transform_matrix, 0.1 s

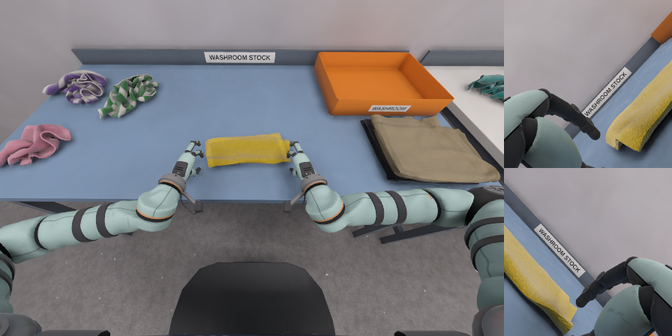R 481 -122 835, 63 11 -77, 75 13 64, 48, tips 12 11 104, 18 55 105, 3 90 105. L 481 167 837, 63 -12 -77, -76 13 -64, 48, tips 11 -11 104, 17 -54 105, 4 -90 105. Base. Head 0 46. Camera 182 0 1275, 53 0 -85, 0 -100 0
right matrix: -0.173 0.755 0.633 0.481 0.985 0.132 0.111 -0.122 0.001 0.643 -0.766 0.835; gripper: 0.048; thumb: 0.012 0.011 0.104; index: 0.018 0.055 0.105; middle: 0.003 0.090 0.105
left matrix: -0.177 -0.756 0.630 0.481 -0.984 0.134 -0.116 0.167 0.003 -0.641 -0.768 0.837; gripper: 0.048; thumb: 0.011 -0.011 0.104; index: 0.017 -0.054 0.105; middle: 0.004 -0.090 0.105
base: 0.000 0.000 0.000
head: 0.001 0.798

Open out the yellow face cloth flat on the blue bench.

right matrix: -0.172 0.755 0.633 0.477 0.985 0.132 0.111 -0.127 0.000 0.643 -0.766 0.836; thumb: 0.011 0.011 0.104; index: 0.018 0.054 0.105
left matrix: -0.177 -0.756 0.631 0.477 -0.984 0.133 -0.116 0.172 0.003 -0.641 -0.767 0.837
